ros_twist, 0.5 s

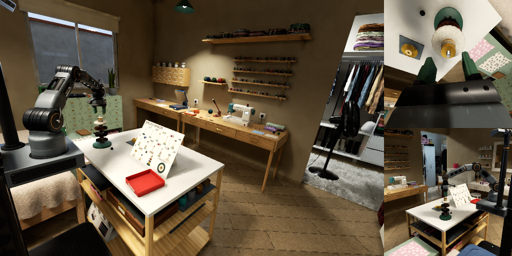R 454 392 1069, 1 0 -100, -70 71 -1, 56. Base. Camera -70 -1037 1428, 72 62 -31, 67 -74 8

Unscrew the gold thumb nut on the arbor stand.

twist: {linear: {x: 0.000, y: 0.001, z: -0.079}, angular: {x: 0.00, y: 0.00, z: 0.00}}
gripper: {position: 0.056}
cmd_vel: {linear: {x: 0.000, y: 0.000}, angular: {z: 0.000}}
